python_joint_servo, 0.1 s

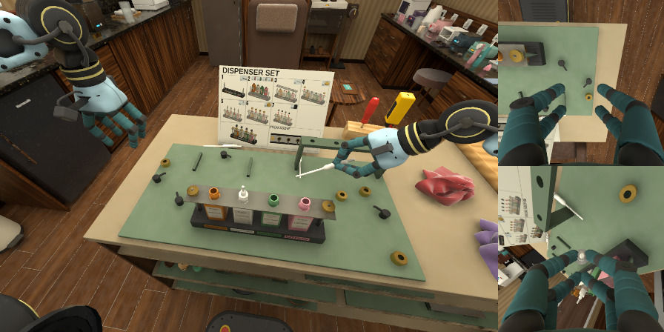R joints 111 70 -109 113 -65 54 1, 489 -181 195, 26 56 -78, -75 -40 -53, 6, tips 19 -10 130, 19 13 131, -19 5 130, -19 -5 130. L joints 141 65 -127 101 -69 97 120, 444 348 258, 0 0 -100, 0 100 0, 44, tips 19 30 131, 19 -30 131, -19 -30 131, -19 30 131. Torso joints 701. Base. Camera 131 10 549, 66 9 -74, 13 -99 0
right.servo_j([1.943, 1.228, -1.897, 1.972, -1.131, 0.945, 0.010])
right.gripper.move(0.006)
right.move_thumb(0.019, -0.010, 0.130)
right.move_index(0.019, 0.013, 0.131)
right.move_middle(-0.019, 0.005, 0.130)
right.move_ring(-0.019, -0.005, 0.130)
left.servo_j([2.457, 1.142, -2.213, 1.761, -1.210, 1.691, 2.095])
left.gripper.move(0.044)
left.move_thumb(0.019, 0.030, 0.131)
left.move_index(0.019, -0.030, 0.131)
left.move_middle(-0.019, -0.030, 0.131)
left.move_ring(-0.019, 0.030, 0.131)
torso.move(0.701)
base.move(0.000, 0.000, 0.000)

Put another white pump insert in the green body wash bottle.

right.servo_j([2.145, 1.112, -1.876, 2.152, -1.290, 1.058, 0.070])
right.gripper.move(0.000)
right.move_thumb(0.019, 0.005, 0.122)
right.move_index(0.019, -0.013, 0.117)
right.move_middle(-0.019, -0.017, 0.116)
right.move_ring(-0.019, 0.017, 0.116)
left.servo_j([2.462, 1.140, -2.209, 1.755, -1.206, 1.698, 2.093])
torso.move(0.697)
